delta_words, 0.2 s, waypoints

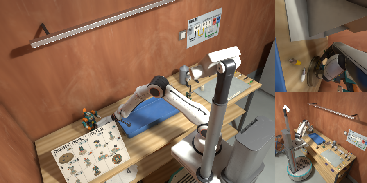R -436 1206 962, -60 68 41, -57 -2 -82, 25, tips 20 35 176, 21 98 178, 9 64 89, -14 61 80, -31 59 72. Base. Camera 1251, -8 65 75, 99 12 0

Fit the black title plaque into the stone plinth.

R down 2 near 1 tipaway 0 close 15t502517496i502482496m500500500r499500500l501500500 B500500500
